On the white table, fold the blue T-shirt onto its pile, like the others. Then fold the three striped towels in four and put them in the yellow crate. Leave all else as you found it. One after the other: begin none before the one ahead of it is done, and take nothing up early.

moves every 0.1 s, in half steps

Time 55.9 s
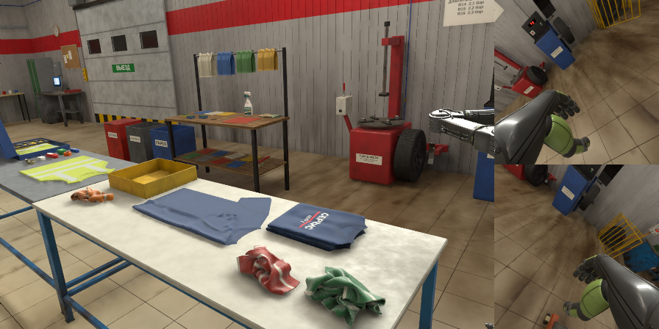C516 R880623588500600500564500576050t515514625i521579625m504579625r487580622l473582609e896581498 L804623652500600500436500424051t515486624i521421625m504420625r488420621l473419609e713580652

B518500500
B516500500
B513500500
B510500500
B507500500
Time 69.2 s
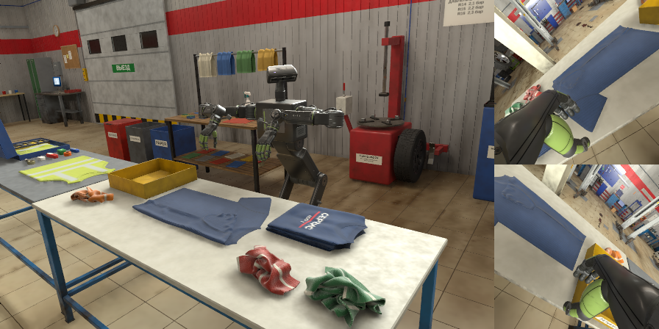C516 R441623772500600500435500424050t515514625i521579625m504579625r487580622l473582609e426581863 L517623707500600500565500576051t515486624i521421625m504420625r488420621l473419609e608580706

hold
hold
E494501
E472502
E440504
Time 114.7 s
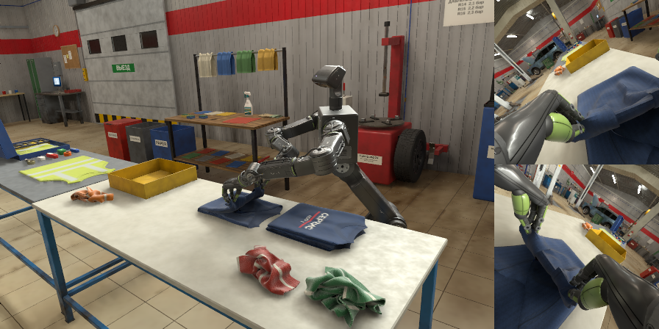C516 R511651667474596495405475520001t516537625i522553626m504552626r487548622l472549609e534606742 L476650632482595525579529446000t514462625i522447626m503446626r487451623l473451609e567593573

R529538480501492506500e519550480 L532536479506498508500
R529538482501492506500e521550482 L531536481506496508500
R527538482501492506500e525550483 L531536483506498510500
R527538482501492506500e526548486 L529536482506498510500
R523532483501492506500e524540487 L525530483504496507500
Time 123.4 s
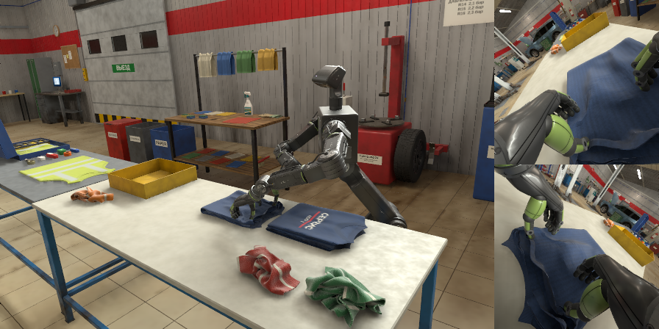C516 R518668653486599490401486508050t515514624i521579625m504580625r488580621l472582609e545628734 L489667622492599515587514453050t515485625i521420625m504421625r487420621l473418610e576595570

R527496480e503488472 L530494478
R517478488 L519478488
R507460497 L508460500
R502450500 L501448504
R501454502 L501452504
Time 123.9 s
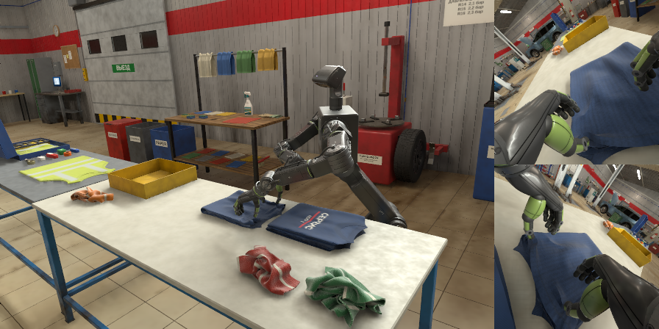C516 R521662650486599490401486508050t515515624i521579625m504580625r488580621l472582609e544624731 L492660619492599515587514453050t515485625i521420625m504421625r487420621l473418610e581590569

R503470503 L501470502
hold
R502498500
hold
hold
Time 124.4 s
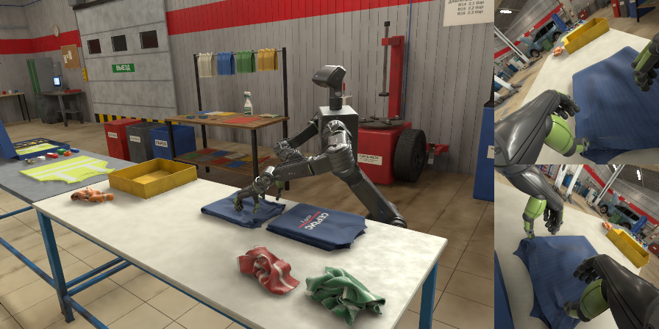C516 R521658650486599490401487507050t515515624i521579625m504580625r488580621l472582609e543623730 L492656619493599515587514453050t515485625i521420625m504421625r487420621l473418610e581589568

hold
hold
R501498502 L504498501
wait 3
B504498500
B514491500
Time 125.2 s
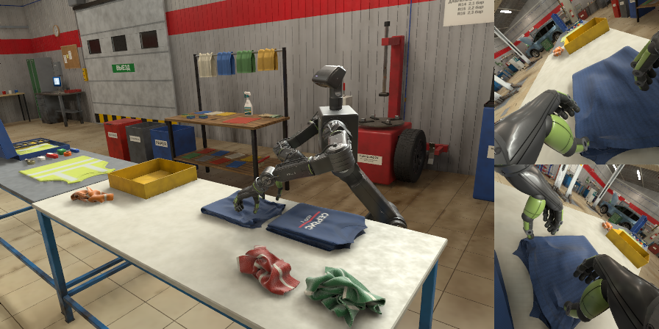C516 R521658650486599490401486507050t515515624i521579625m504580625r488580621l472582609e543623731 L493656618493599515587514453050t515485625i521420625m504421625r487420621l473418610e581589569

B527482500
L491500510500500498500 B536475500
L489500512 B537474499
R497500505500500500500 B530479499
B518488500
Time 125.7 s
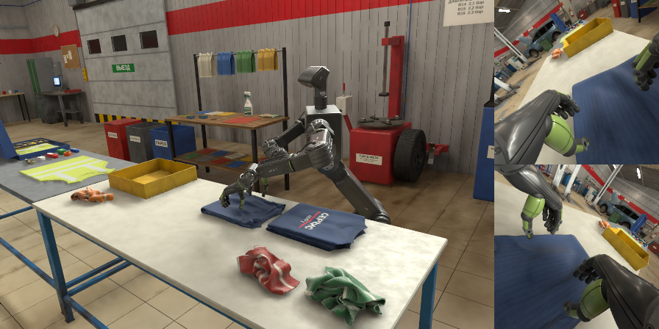C516 R504658666486599490401487508050t515515624i521579625m504580625r488580621l472582609e528623745 L475656634494599515587513453050t515485625i521420625m504421625r487420621l473418610e565589582

hold
R515494489
hold
hold
hold
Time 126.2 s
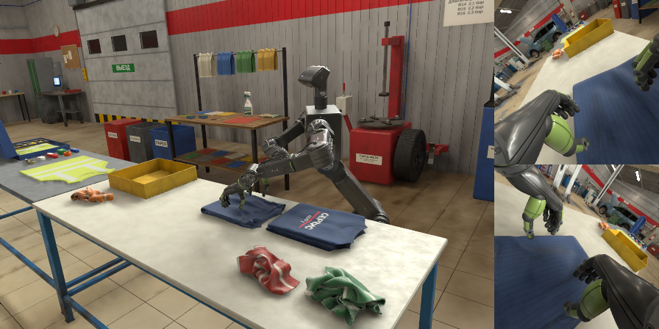C516 R505658664485598491401486507050t515515624i521579625m504580625r488580621l472582609e527623744 L477656632493598516587514453050t515485625i521420625m504421625r487420621l473418610e565589583

L496498509
hold
hold
hold
hold
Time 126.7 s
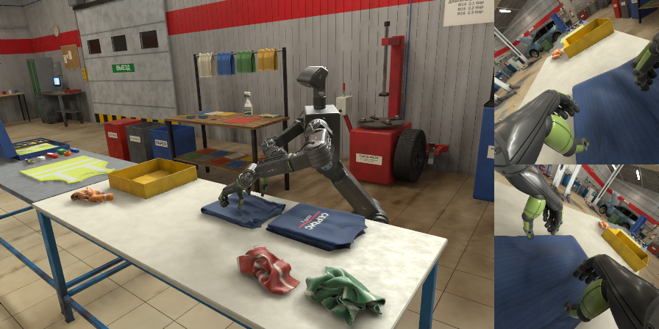C516 R504658665485599491401486508050t515515624i521579625m504580625r488580621l472582609e526623745 L476656633493598516587514453050t515485625i521420625m504421625r487420621l473418610e564589583

R487492522499504496500t500492500i500508500m500507500r500508500l501505500 L481494518497502497500t500508500i500493500m500492500r500492500l500495500
R472488539497508493500 L464488533495504495500
R467486546498508491500e482486533 L456486539496504493500
R469486544498508491500l500502500e476470531 L457488535496502493500l500497500
R469486544498510491500l499502500e474464533 L457488535496502493500
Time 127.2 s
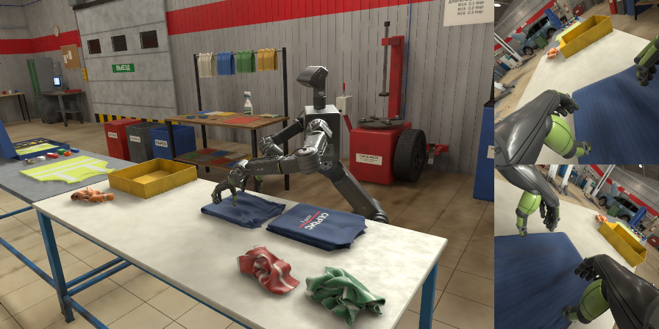C516 R498656674491599490401492514065t515507624i521587625m504587625r487588621l473587609e523620752 L467655640499599513587508451065t515493625i521414625m504413625r487412621l472412609e554596587

R472486543498510491500l499502500e477464529 L459486534494504492500
R472486543500508492500e480466534 L461486534494504492500
R469486544498508491500e482466533 L459488536496504493500
R464496547497512487500e483464537 L456500539492504490500
R458506548495512485500e487470538 L451508544491504488500
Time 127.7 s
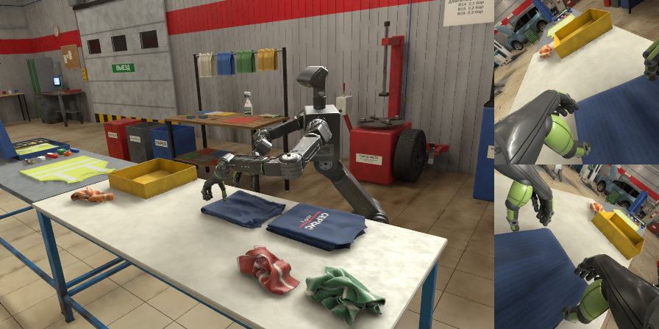C516 R489654685500599489403502523065t515507624i521587625m504587625r487588621l472589609e517610763 L455653649508599508585497447065t515493625i521414625m504413625r487412621l472411609e538603596

R454512549496512483500e489470537 L448512545489504487500
R454512549494512482500e492478533 L448512545489504487500
R456510549493512484500e497492530 L448512545489504487500
R460510546495512485500e500502525 L454510540491504488500
R477506529 L473504527494502492500
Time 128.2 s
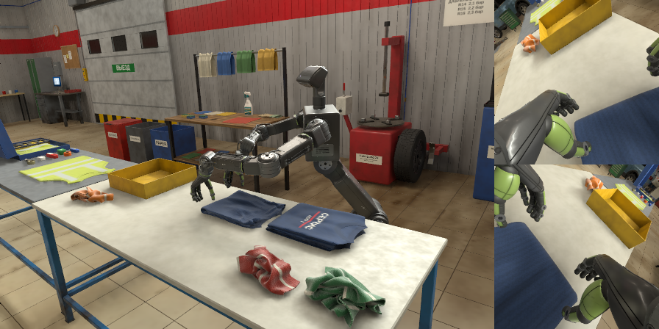C516 R476658698514598484408519533065t515507624i521587625m504587625r487588621l472589609e516606772 L441657661522598498581481445065t515493625i521414625m504413625r487412621l472411609e518606615

R493502511499502498500
L502496499500500502500
R504496499
hold
R501500502 L501500504
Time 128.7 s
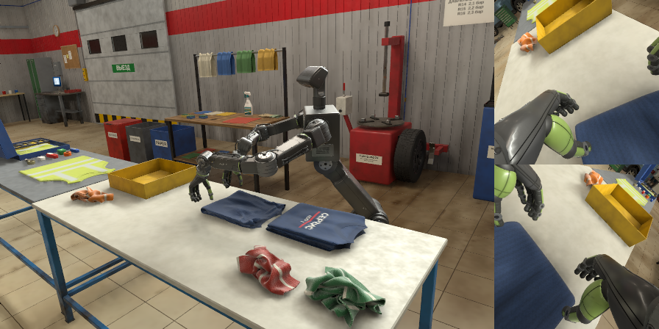C516 R476658699515597483408521534065t515507624i521587625m504587625r487588621l472589609e516607773 L440657662523597497581479445065t515493625i521414625m504413625r487412621l472411609e516606617

R502512500501502502500 L503510505501500502500
R503524497503502505500 L503520503503502505500
R504528493503502505500 L501526502503502505500
R503528495503504507500 L501526502505502505500
R503526497501504506500 L501526504505502505500
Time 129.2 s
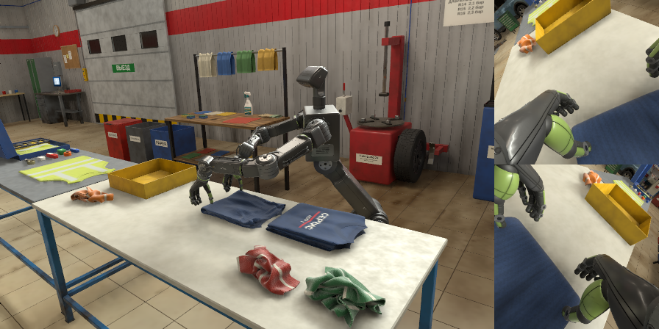C516 R475664697511598485408516536065t515507624i521587625m504587625r487588621l472589609e516610771 L440663662520598499581484443065t515493625i521414625m504413625r487412621l472411609e518609616

R505526497501502504500 L501524504503502505500
R504516499501502502500 L503514503
hold
hold
L501498502
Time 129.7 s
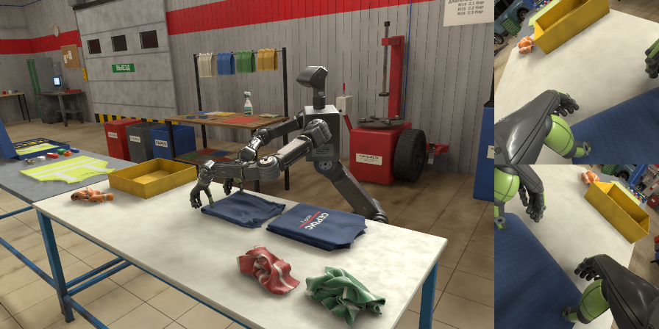C516 R476668697509598485408514538065t515507624i521587625m504587625r487588621l472589609e517612769 L440667662518598500581486442065t515493625i521414625m504413625r487412621l472411609e519611616

hold
R501500502
R501506502 L504504501
R501514502 L504512501
R502518500 L501518502
